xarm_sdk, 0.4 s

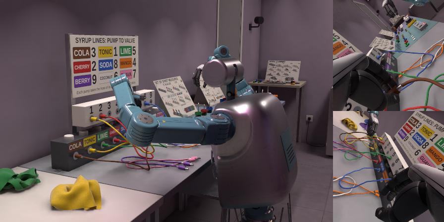R 424 -371 287, 8 17 -98, 58 79 19, 24, tips 15 27 124, 24 67 125, 7 66 125. L 514 164 207, 13 -32 -94, -20 92 -34, 10, tips 14 -34 124, 22 -58 125, 6 -58 125. Base. Camera -347 1566 520, 45 -88 -18, -89 -45 0
right.set_servo_cartesian([424.2, -370.6, 287.2, 169.1, -2.0, 144.0])
right.set_gripper_position(216)
right.move_thumb(15.0, 27.1, 124.3)
right.move_index(24.0, 66.6, 125.2)
right.move_middle(6.6, 66.4, 125.2)
left.set_servo_cartesian([513.5, 163.8, 206.7, -159.9, 3.1, -166.4])
left.set_gripper_position(85)
left.move_thumb(14.3, -33.5, 124.0)
left.move_index(22.2, -58.1, 125.2)
left.move_middle(5.6, -58.1, 125.1)
base.move(0.0, 0.0, 0.0)

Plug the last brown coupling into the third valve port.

right.set_servo_cartesian([424.2, -370.7, 287.2, 169.0, -2.0, 144.1])
right.set_gripper_position(218)
right.move_thumb(15.3, 26.6, 124.3)
right.move_middle(6.6, 66.5, 125.2)
left.set_servo_cartesian([595.3, 129.3, 210.7, -155.8, 3.8, -175.6])
left.set_gripper_position(0)
left.move_thumb(17.4, -60.5, 113.1)
left.move_index(20.5, -43.9, 119.3)
left.move_middle(5.0, -45.1, 119.1)
base.move(0.0, 0.1, 0.0)
